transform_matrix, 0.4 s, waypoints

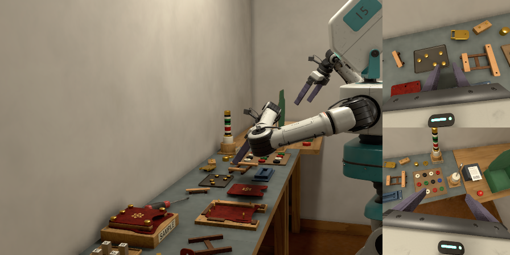R 463 -329 1132, 57 -3 -82, -6 -100 0, 128. L 554 154 923, 55 15 -82, 25 -97 0, 40. Base. Camera -331 1575 1338, 61 -77 -16, -79 -62 -4
right matrix: 0.820 -0.058 0.570 0.463 -0.048 -0.998 -0.033 -0.329 0.571 0.000 -0.821 1.132; gripper: 0.128
left matrix: 0.796 0.254 0.550 0.554 0.208 -0.967 0.146 0.154 0.569 -0.002 -0.822 0.923; gripper: 0.040
base: 0.000 0.000 0.000

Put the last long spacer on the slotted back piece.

right matrix: 0.820 -0.057 0.570 0.462 -0.048 -0.998 -0.031 -0.329 0.571 -0.002 -0.821 1.132
left matrix: 0.802 0.221 0.554 0.598 0.185 -0.975 0.121 0.001 0.568 0.005 -0.823 0.923
